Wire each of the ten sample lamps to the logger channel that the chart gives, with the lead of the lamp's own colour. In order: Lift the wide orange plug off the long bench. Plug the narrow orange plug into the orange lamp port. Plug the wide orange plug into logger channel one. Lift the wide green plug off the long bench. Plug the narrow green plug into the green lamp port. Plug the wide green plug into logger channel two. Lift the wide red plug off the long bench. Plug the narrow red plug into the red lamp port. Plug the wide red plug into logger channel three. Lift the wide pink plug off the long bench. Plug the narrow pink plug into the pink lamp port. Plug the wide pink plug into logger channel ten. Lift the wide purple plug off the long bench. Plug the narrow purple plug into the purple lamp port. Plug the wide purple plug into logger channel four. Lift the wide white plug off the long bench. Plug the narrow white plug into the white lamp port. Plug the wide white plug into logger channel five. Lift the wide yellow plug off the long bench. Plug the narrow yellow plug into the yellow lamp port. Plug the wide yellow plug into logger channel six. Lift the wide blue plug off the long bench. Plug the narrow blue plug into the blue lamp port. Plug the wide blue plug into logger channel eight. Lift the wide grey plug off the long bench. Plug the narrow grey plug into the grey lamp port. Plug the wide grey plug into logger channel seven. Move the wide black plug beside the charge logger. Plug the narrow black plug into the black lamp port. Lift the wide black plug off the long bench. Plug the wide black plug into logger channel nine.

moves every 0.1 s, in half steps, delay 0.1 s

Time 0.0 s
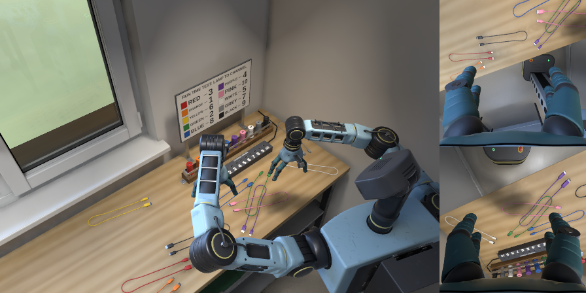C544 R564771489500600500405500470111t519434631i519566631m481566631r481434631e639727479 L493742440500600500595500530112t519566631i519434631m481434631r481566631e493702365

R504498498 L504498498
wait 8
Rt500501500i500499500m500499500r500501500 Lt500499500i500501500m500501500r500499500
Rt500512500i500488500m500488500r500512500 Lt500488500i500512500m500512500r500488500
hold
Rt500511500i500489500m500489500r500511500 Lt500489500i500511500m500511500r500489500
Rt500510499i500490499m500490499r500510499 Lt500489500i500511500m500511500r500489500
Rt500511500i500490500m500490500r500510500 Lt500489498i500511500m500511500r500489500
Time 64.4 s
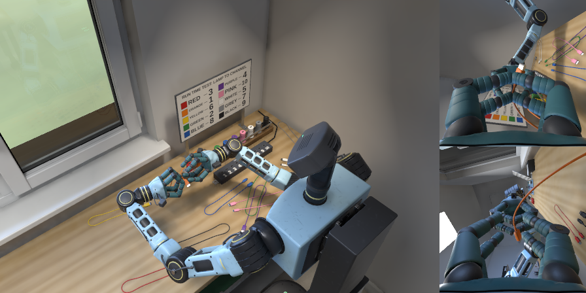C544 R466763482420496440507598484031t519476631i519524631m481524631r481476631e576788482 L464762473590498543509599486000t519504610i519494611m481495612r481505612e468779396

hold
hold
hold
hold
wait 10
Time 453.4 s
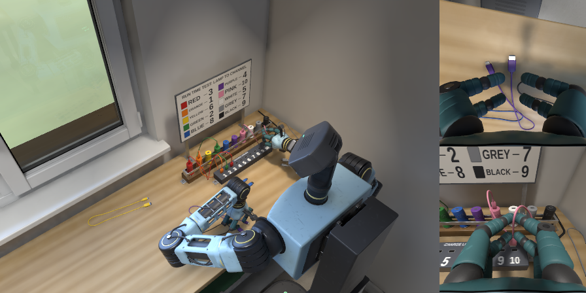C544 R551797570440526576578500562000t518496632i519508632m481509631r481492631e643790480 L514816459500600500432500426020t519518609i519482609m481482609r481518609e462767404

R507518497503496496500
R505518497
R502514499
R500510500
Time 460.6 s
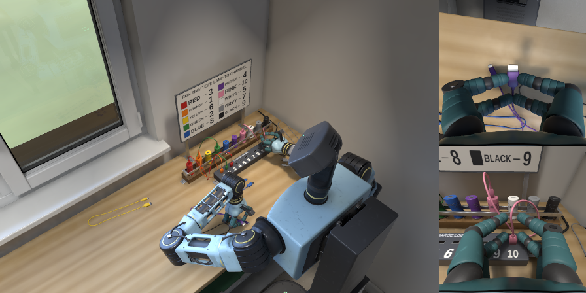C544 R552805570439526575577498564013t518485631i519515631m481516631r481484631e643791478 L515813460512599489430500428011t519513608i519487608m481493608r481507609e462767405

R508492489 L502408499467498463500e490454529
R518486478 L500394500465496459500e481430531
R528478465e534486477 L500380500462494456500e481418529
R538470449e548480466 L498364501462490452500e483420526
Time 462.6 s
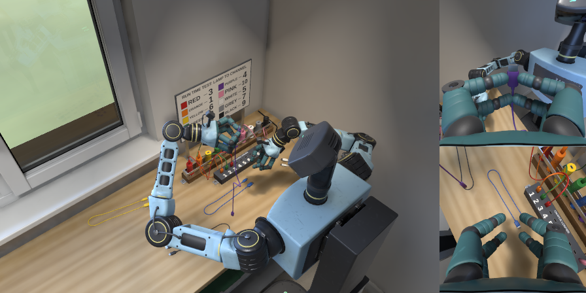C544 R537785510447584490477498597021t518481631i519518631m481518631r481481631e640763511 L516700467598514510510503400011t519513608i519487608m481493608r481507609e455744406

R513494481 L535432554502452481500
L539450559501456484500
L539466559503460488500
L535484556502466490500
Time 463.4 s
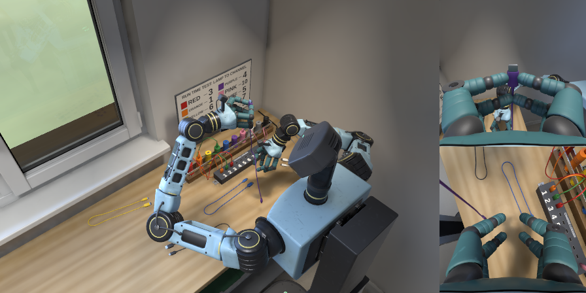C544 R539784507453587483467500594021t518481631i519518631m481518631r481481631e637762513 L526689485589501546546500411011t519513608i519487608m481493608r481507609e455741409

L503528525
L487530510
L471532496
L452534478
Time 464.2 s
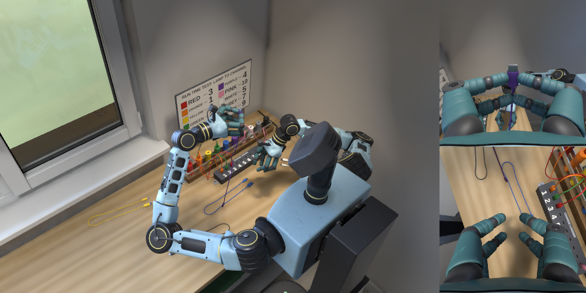C544 R539784507453587483467500594021t518481631i519518631m481518631r481481631e637762513 L516699485587499549549500413011t519513608i519487608m481493608r481507609e455749403

L415528447
L421526449
R504502498 L425524454
R511512495498496505500 L434522458
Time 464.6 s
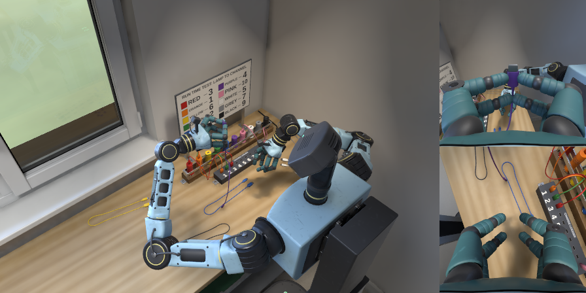C544 R539784507453587483467500594021t518481631i519518631m481518631r481481631e637762513 L503703477587499549549500413011t519513608i519487608m481493608r481507609e453753393

R521530492494490512500 L441520464
R540560486488482526500 L451518468
R551584481483474535500 L460516472
R543592475483476535500 L470514479
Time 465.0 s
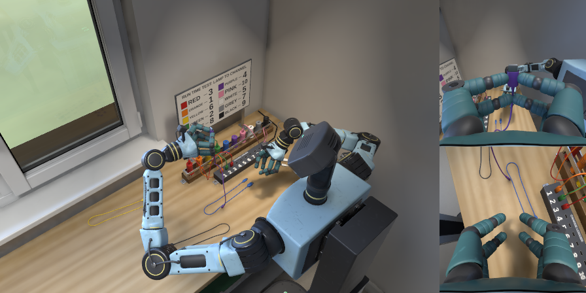C544 R542790506447582477461501592021t518481631i519518631m481518631r481481631e644761510 L493707472587499549549500413011t519513608i519487608m481493608r481507609e453755386

R523584474488480530500 L479514483
R493570472 L484514490
R471556472 L490512494
R467540473 L496508497
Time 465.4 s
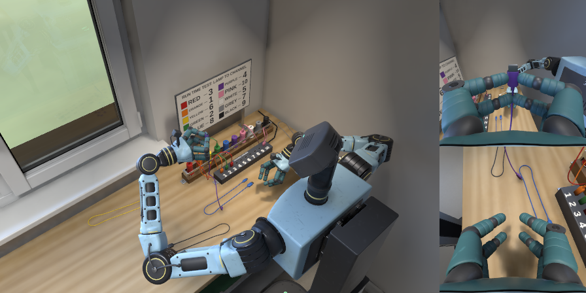C544 R545802501439571466451500587021t518481631i519518631m481518631r481481631e654758503 L490709470587500549549500413011t519513608i519487608m481493608r481507609e453756384

R473526480 L501506497
R485514487
hold
R498502496 L501500497
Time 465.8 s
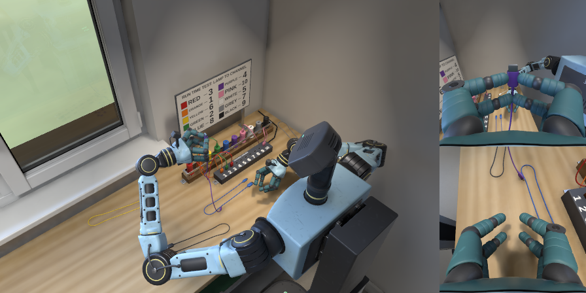C544 R541807499438571466451500587021t518481631i519518631m481518631r481481631e650765503 L489710470587500549549500413011t519513608i519487608m481493608r481507609e453757383

hold
hold
hold
hold
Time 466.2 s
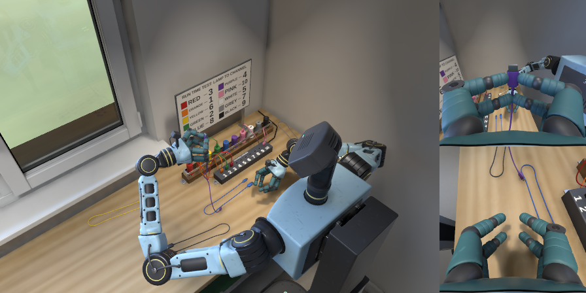C544 R541807498438571466451500587021t518481631i519518631m481518631r481481631e650766503 L489710470587500549549500413011t519513608i519487608m481493608r481507609e453757383

hold
R502500499 L504498498
hold
R503500501
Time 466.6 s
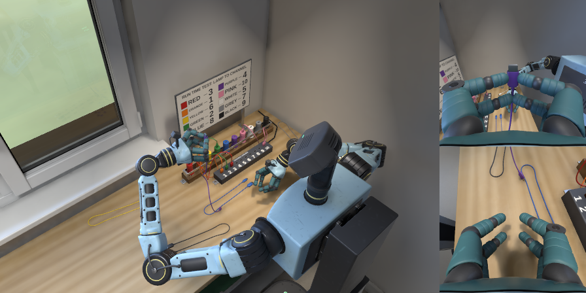C544 R541807498438571466451500587021t518481631i519518631m481518631r481481631e650766503 L489710470587500549549500413011t519513608i519487608m481493608r481507609e453757383

hold
hold
hold
hold
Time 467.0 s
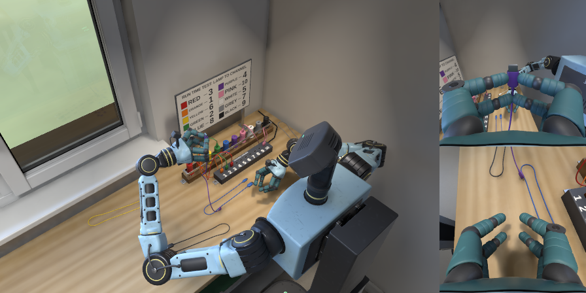C544 R541807499438571466451500587021t518481631i519518631m481518631r481481631e650766503 L490710470587500549549500413011t519513608i519487608m481493608r481507609e453757383

hold
hold
hold
hold
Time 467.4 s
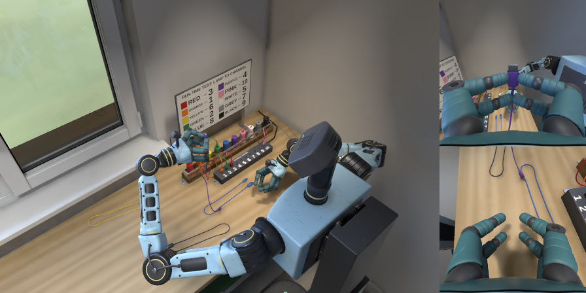C544 R541807499438571466451500587021t518481631i519518631m481518631r481481631e650766503 L490710470587500549549500413011t519513608i519487608m481493608r481507609e453757383

hold
hold
hold
hold
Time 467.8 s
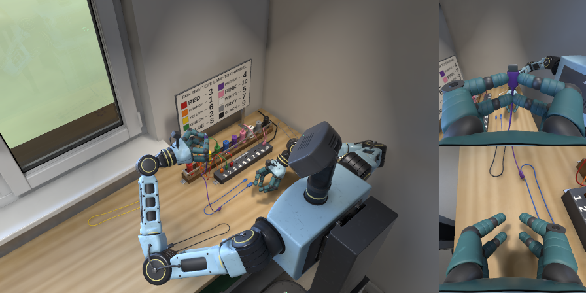C544 R541807499438571466451500587021t518481631i519518631m481518631r481481631e650766503 L490710470587500549549500413011t519513608i519487608m481493608r481507609e453757383

R494500492
R482500486
R461500474
R442498466
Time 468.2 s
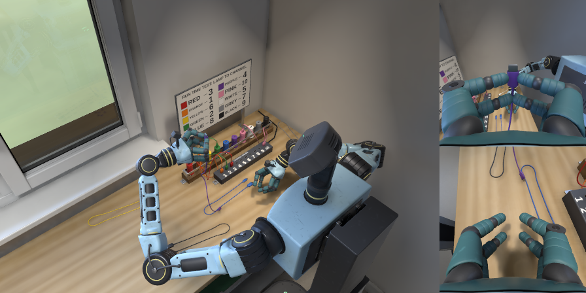C544 R539807498439571466451500587021t518481631i519518631m481518631r481481631e649766503 L490710470587500549549500413011t519513608i519487608m481493608r481507609e453757383

R428498455
R420498452
R419498450
R422498453
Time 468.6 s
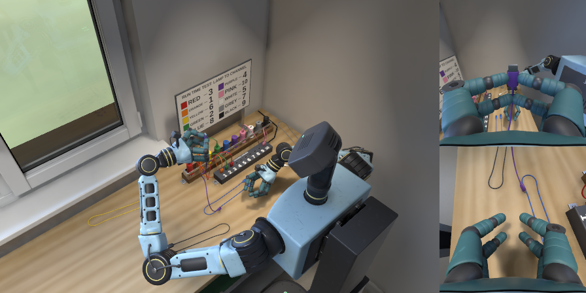C544 R528808491439571465451500587021t518481631i519518631m481518631r481481631e639775503 L490710470587500549549500413011t519513608i519487608m481493608r481507609e453757383

R436498459
R455498470
R474498482
hold
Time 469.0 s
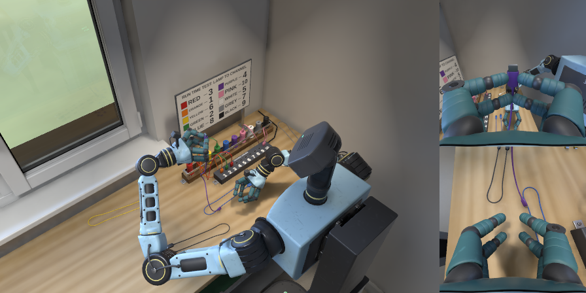C544 R518807486439571466451500587021t518481631i519518631m481518631r481481631e628781503 L489710470587500549549500413011t519513608i519487608m481493608r481507609e453757383

hold
hold
hold
R493500494506496499500
R482502491512490497500
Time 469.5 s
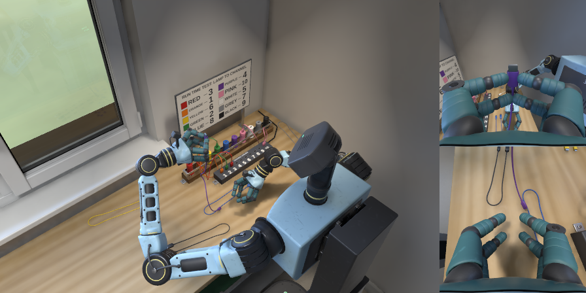C544 R517807485438571466451500587021t518481631i519518631m481518631r481481631e626782503 L489710470587500549549500413011t519513608i519487608m481493608r481507609e453757383

R460504481526482494500
R442506475538474491500
R426508466548466489500
R420510462551464487500
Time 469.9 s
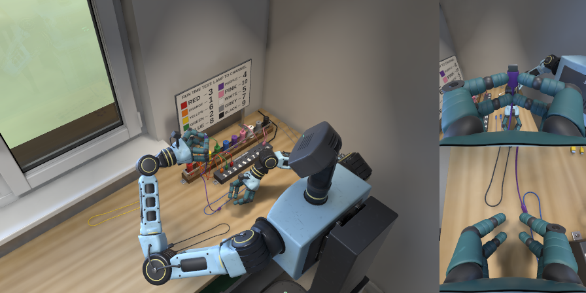C544 R512808483443576469444492583021t518481631i519518631m481518631r481481631e618783504 L490710470587500549549500413011t519513608i519487608m481493608r481507609e453757383

R420512462551464487500
R426516464549466488500
R438524472538474491500
R454530478526482494500
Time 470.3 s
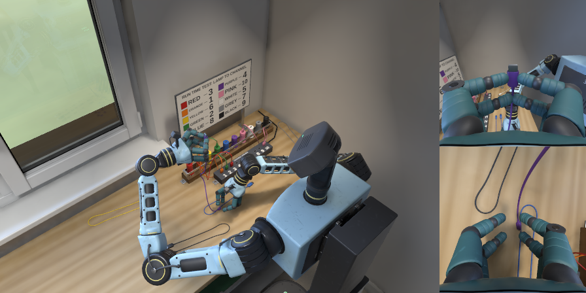C544 R499811478454587481428477566021t518481631i519518631m481518631r481481631e597781504 L489710469587500549549500413011t519513608i519487608m481493608r481507609e453757383

R469532486
R481530492506496499500
R489522496
R495516498
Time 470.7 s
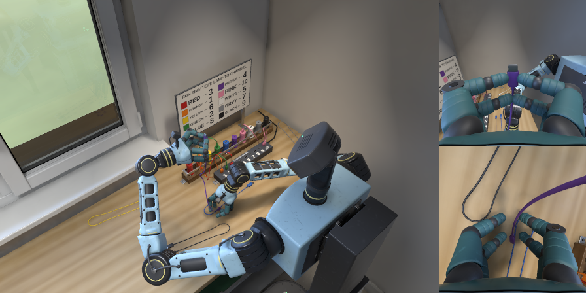C544 R493816475459590487423472557021t518481631i519518631m481518631r481481631e588780502 L489710469587500549549500413011t519513608i519487608m481493608r481507609e453757383

R499508498
hold
hold
hold
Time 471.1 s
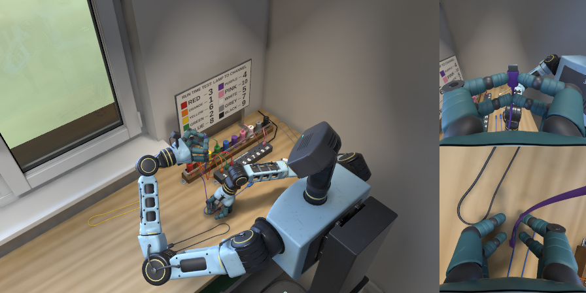C544 R492818475459590488423472557021t518481631i519518631m481518631r481481631e588781501 L489710469587500549549500413011t519513608i519487608m481493608r481507609e453757383

R503498501503504505500
R504498500503508512500
R506498499509518524500
R508498498512526534500
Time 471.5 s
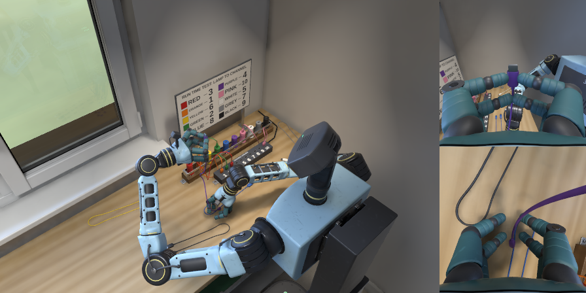C544 R492818475455589490425469559021t518481631i519518631m481518631r481481631e588781501 L489710469587500549549500413011t519513608i519487608m481493608r481507609e453757383

R510498498515530541500
R510498498516532543500
R507498497513526538500
R507498497510520531500t500505500i500495500m500496500r500504500
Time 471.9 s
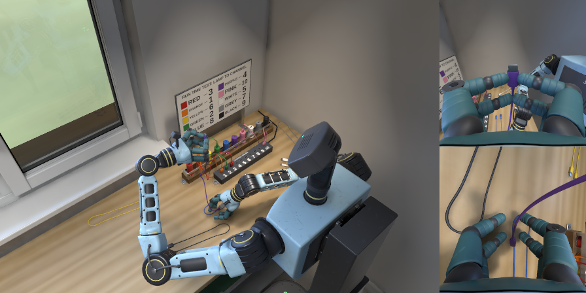C544 R492818476438578505443450566021t518481631i519518631m481518631r481481631e597786499 L489710469587500549549500413011t519513608i519487608m481493608r481507609e453757383

hold
Rm500496500
R502498499502502504500t500505500i500495500m500496500r500504500
R502498499t500505500i500495500m500496500r500504500
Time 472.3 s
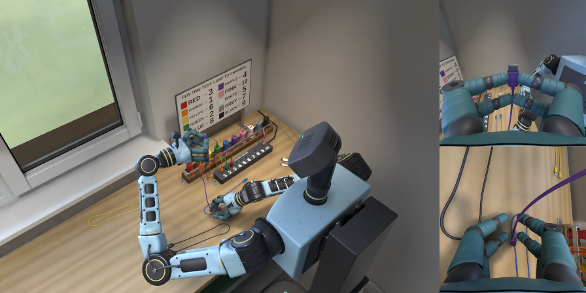C544 R493817475431571512453443567011t518486631i519514631m481515631r481485631e601789496 L489710469587500549549500413011t519513608i519487608m481493608r481507609e453757383

Rt500505500i500495500m500496500
Rt500505500i500495500m500496500r500504500
Rt500505500i500495500m500496500r500504500
Rt500505500i500495500m500496500r500504500
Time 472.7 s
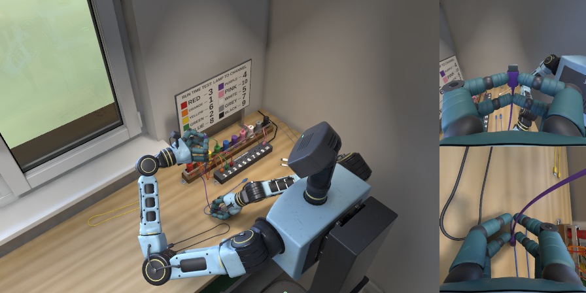C544 R492817475430571512454442567000t518492631i519509631m481510631r481489631e601790496 L489710469587500549549500413011t519513608i519487608m481493608r481507609e453757383

Rt500505500i500495500m500496500r500504500
Rt500506500i500494500m500501500r500499500
Ri500493499m500501500r500499500
Rt500504498i500494497m500495498r500504498
